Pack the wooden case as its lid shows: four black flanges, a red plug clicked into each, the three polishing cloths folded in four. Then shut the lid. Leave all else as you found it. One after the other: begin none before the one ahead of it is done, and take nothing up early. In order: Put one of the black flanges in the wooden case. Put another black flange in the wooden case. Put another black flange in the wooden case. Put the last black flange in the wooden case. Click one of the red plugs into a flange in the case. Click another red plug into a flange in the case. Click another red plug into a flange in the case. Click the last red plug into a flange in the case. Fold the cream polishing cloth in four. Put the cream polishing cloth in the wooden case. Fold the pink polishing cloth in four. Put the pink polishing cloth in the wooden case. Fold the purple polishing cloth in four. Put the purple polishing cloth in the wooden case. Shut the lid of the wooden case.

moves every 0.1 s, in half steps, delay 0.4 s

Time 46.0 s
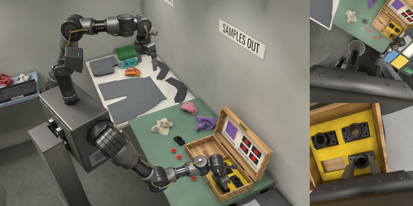C538 R564835482523597509536500407039e475787464 L474677553500600500564500423110e398618551

R498502500
R498500500
hold
R498498500
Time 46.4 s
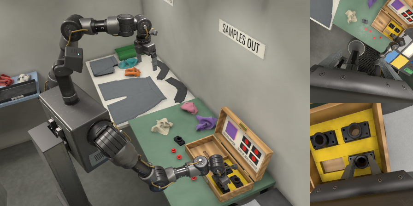C538 R564837483523597509536500407039e475787464 L474677553500600500564500423110e398618551

hold
hold
R500500500500500500515
hold
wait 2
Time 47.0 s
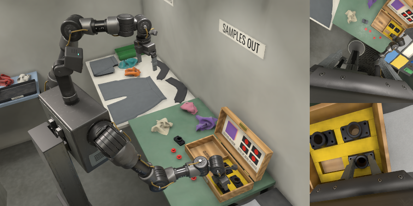C538 R564837482523597509536500407039e475787464 L474677553500600500564500423110e398618551

hold
hold
hold
hold
hold
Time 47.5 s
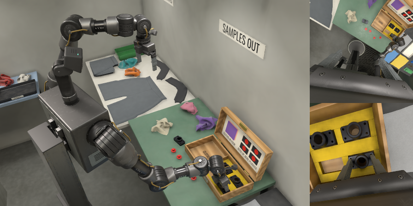C538 R564837482523597509536500407054e475787464 L474677553500600500564500423110e398618551

Re498504488
hold
Re500502478
hold
R498500500e504500478
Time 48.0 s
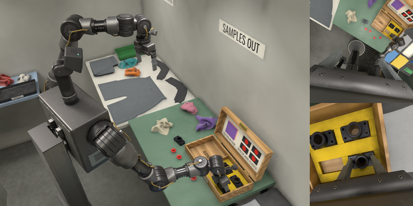C538 R564837483523597509536500407054e475787463 L474677553500600500564500423110e398618551

R498498502e505500481
R498492498
R500484500
R500470502
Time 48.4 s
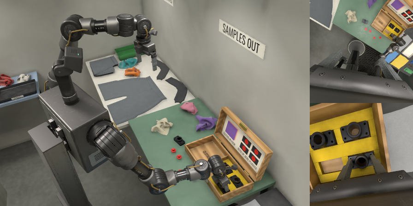C538 R564837483524597509536500407054e475787460 L474677553500600500564500423110e398618551

R497456504
R492446511
R486448522500498500500
R474466548500496500500
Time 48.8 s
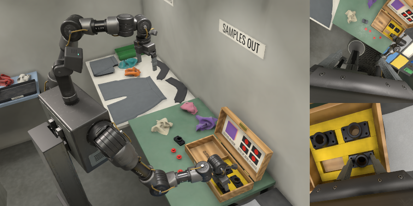C538 R564834483523597509536500407054e476787459 L474677553500600500564500423110e398618551

R462486571500494500500
R456498584500494500500
R453500585500494500500
R453500587500494500500
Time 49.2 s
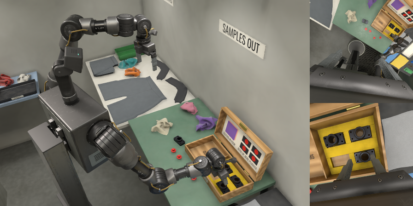C538 R561824487524597510538500407054e475787462 L474677553500600500564500423110e398618551

R453500587500494500500
R453500587500494500500
R453500585500492500500
R453500587502492500500
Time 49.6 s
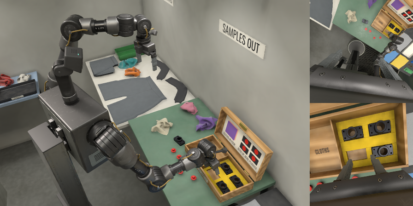C538 R551824505523597510541500409054e471788466 L474677553500600500564500423110e398618551

R453500587502494500500
R453500587502494500500
R453498585500494500500
R453498585500494500500
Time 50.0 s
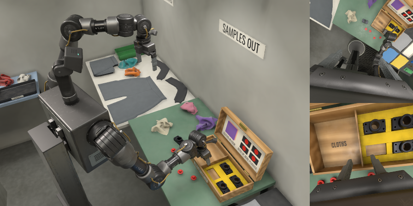C538 R540824525523597511546499411054e470788470 L474677553500600500564500423110e398618551

R451500585500494500500
R453500587502492500500
R453500587502492500500
R453498587502494500500
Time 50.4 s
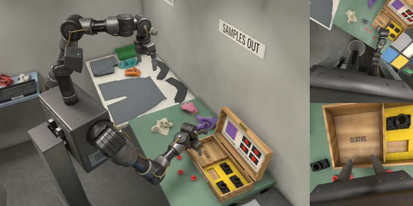C538 R532824541523597512549499413054e470786476 L474677553500600500564500423110e398618551

R453500585500494500500
R454504582500494500500
R457512574
R463522563502498500500
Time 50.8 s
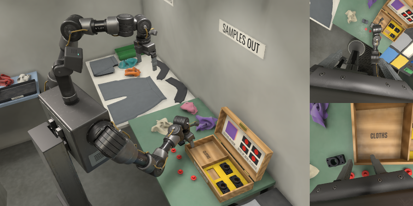C538 R522824559522597513553500415054e470782485 L474677553500600500564500423110e398618551

R467532551
R476538536
R484538526e501484520
R492536513e504490511
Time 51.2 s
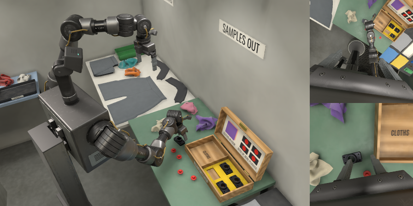C538 R514827575522597514556499417054e470776496 L474677553500600500564500423110e398618551

R497532506
R500526500
R500520500
R498514500
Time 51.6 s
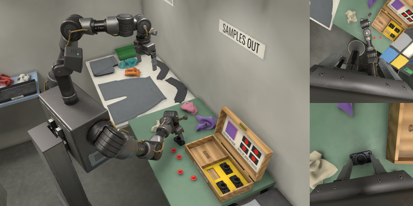C538 R510835580522597514556499417054e469773501 L474677553500600500564500423110e398618551

R498506500
hold
R500504498
hold
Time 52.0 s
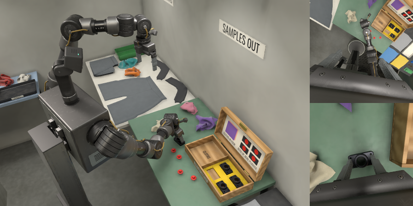C538 R510839581522597514556500417054e469773502 L474677553500600500564500423110e398618551

hold
R500504500498500500471
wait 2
R500504498
hold
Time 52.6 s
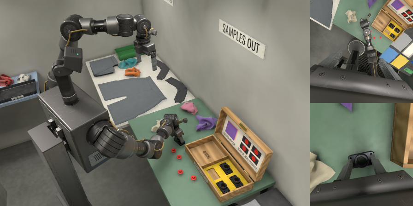C538 R510839581522596515556500417054e469773502 L474677553500600500564500423110e398618551

hold
R500498498
R500490498
R500474498
R500454502
R500438500
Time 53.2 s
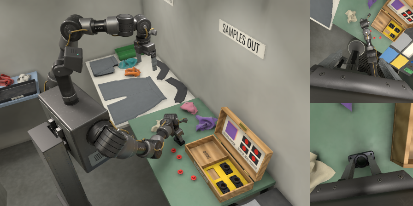C538 R510839581522596515556500417039e469773502 L474677553500600500564500423110e398618551

R500428498
R505430493
R513440482
R527460458500504500500
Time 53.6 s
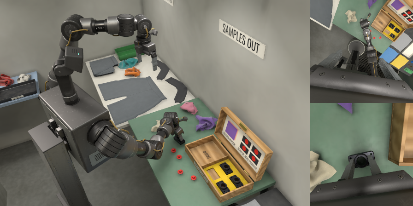C538 R510833580522597514556499417039e469774500 L474677553500600500564500423110e398618551

R539478436500506500500
R548492421500508500500
R553496415500508500500
R553500414500508500500
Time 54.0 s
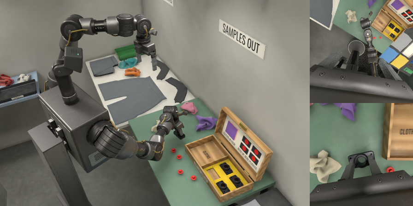C538 R512820578522597514556499417039e470775497 L474677553500600500564500423110e398618551

R551500415500508498500
R551498415500508498500
R551498415500508500500
R553498415500508500500
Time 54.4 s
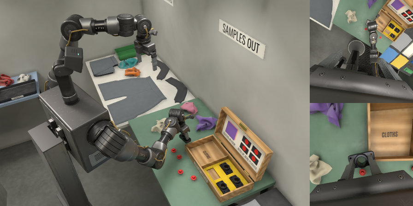C538 R522819561522597513551500414039e471781487 L474677553500600500564500423110e398618551

R553498415498508500500
R553498414498508500500
R551498413500508500500
R551498415500510498500
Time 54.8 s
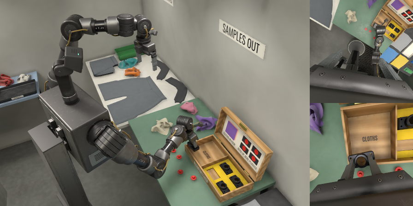C538 R532819544523597512546500411039e472784478 L474677553500600500564500423110e398618551

R550498417500510498500
R545506424
R535518435500504500500
R522532451498504500500
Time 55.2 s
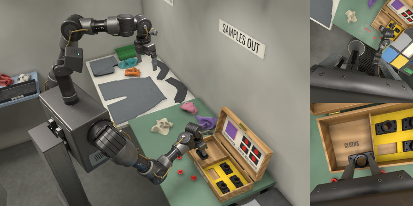C538 R543820526523597511541500409039e473786471 L474677553500600500564500423110e398618551

R514540466
R508538479
R505528485
R502520488
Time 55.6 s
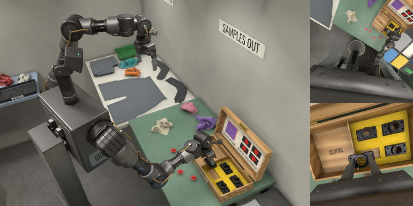C538 R552823511524597510537500407039e474786467 L474677553500600500564500423110e398618551

R501512492
hold
hold
hold
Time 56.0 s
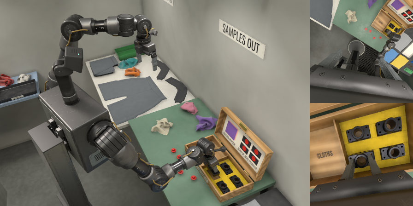C538 R554831507524597509536499407039e473787464 L474677553500600500564500423110e398618551

hold
R498498500
hold
R498500500
R498502502
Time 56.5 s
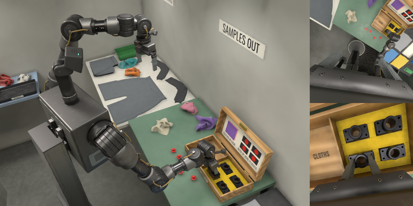C538 R554832506524597509536499407039e473787464 L474677553500600500564500423110e398618551

R498504502502500498500
R498506502
R498506500
R498506500
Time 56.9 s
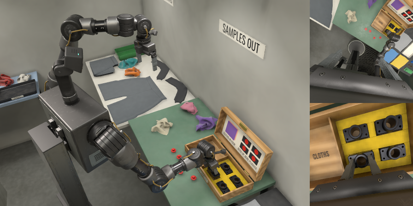C538 R554833506524597509536499407039e473787464 L474677553500600500564500423110e398618551

R498506500
R498506500
R500506500
R500504500
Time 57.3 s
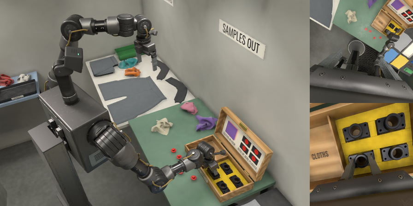C538 R554835506525596510536500407039e473788463 L474677553500600500564500423110e398618551

R500502500
R498500500
R498500500
hold
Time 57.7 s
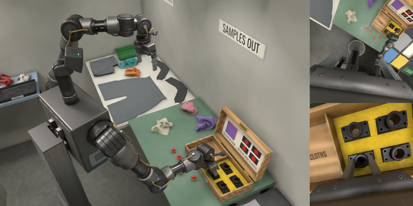C538 R554837506525596510536500407039e473788463 L474677553500600500564500423110e398618551

hold
R498502502500500500511
hold
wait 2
R500502500
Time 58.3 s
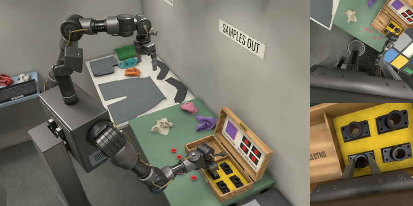C538 R554837506525596510536500407039e473788463 L474677553500600500564500423110e398618551

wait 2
R500496500
R500488500
R500472500
R500458500
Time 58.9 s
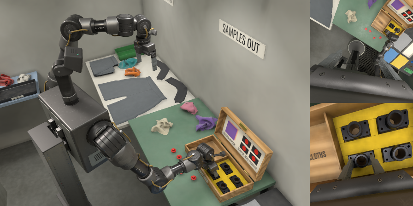C538 R554837507525596510536500407050e473788463 L474677553500600500564500423110e398618551

R492450499
R476450496500500502492
R446468493497500506500
R422488491496500510486
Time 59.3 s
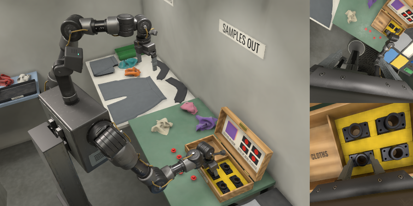C538 R554832507525596510536500407050e473788464 L474677553500600500564500423110e398618551

R406500490496500510500
R406504490496500510496
R416512492496500510500
R435520491497500508500
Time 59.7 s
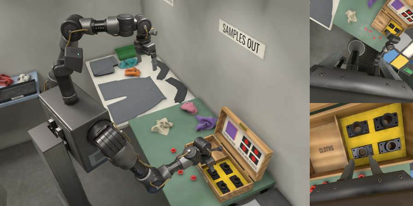C538 R544825505522597509536500407036e466790464 L474677553500600500564500423110e398618551

R460532495
R482542499
R496546499
R498544500
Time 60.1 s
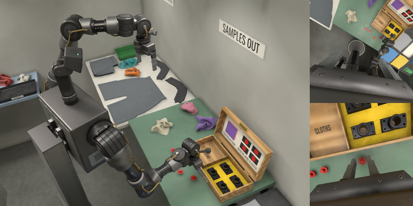C538 R528827504517598507536500407032e455794461 L474677553500600500564500423110e398618551

R498538500
R498530500
R500520500
R500512500
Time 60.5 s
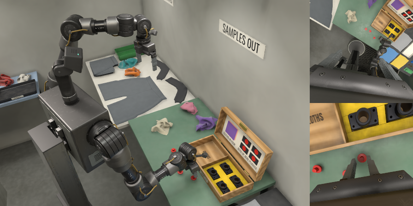C538 R525836503516599506536500407032e453794458 L474677553500600500564500423110e398618551

hold
hold
hold
R500500500
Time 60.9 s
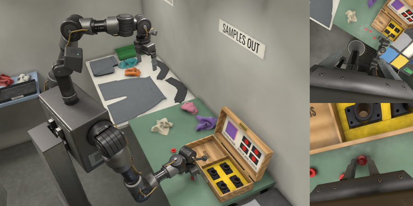C538 R525841503516599506536500407032e453795457 L474677553500600500564500423110e398618551

hold
R500500500500500500468
hold
hold
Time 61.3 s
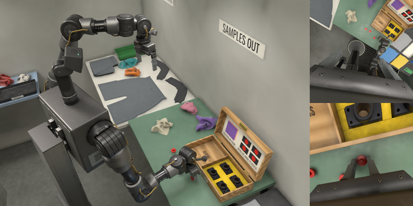C538 R525841503516599506536500407032e452795456 L474677553500600500564500423110e398618551

hold
hold
hold
hold
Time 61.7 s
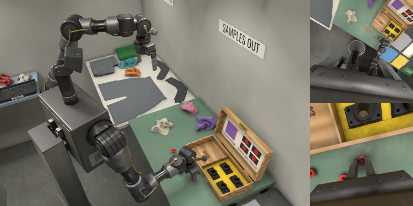C538 R525841503516599506536500407015e453795457 L474677553500600500564500423110e398618551

hold
R500496500
R500488500
R502476500
R502462502
R500448502
R502440502
R514444498e514494527
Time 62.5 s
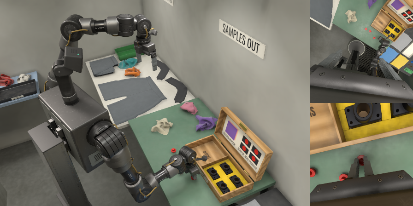C538 R525839503516599506536500407014e452795457 L474677553500600500564500423110e398618551

R532452493
R557470489
R578486485
R590496481
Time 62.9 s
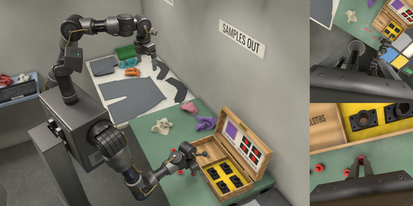C538 R526829504516598507536500407014e454794461 L474677553500600500564500423110e398618551

R593498479
R593498479
R593496479
R593496479
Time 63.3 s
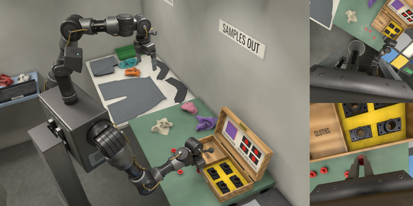C538 R541823500515599506536500407014e465790465 L474677553500600500564500423110e398618551

R591498479
R591500479
R584502480
R570508483
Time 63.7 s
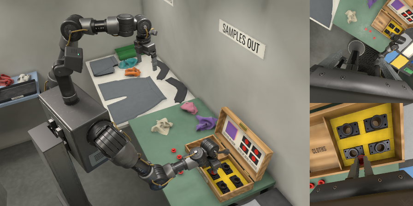C538 R557823497515599506536500407014e480783466 L474677553500600500564500423110e398618551

R553516487
R536518488
R526516490
R517510493
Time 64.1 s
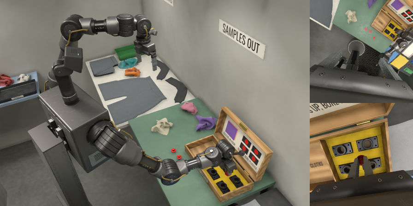C538 R575824492515599506536500407014e495774465 L474677553500600500564500423110e398618551

R511508498
hold
hold
hold
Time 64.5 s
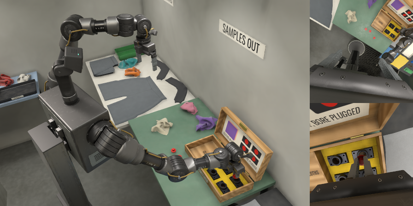C538 R583827490516599506536500407014e500769464 L474677553500600500564500423110e398618551

hold
R500500500
R500502500
R500504500
R500506500
